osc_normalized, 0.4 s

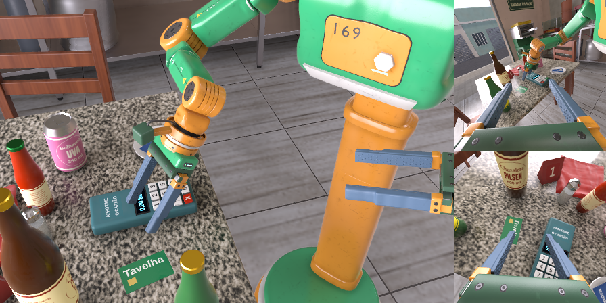R 434 -216 839, 53 -20 -82, -33 -94 2, 67. L 296 86 998, 27 -94 -20, -96 -25 -15, 80. Camera 732 191 1402, -60 -45 -66, -60 80 -1

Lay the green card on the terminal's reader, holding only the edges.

[0.252, 0.219, -0.242, -0.003, -0.025, -0.153, -0.67, 0.000, 0.006, 0.000, 0.000, 0.000, 0.000, -1.00]
